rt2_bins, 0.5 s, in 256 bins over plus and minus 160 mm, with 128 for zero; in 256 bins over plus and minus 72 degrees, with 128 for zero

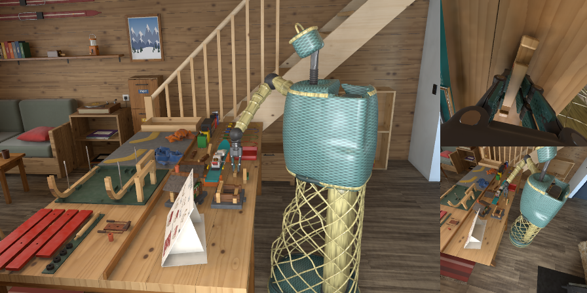R 579 -154 29, -6 17 -98, -95 -32 0, 21. Base. Camera -394 1870 951, 45 -83 -32, -89 -46 -4

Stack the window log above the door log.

0 123 140 167 128 128 128 224 128 128 128
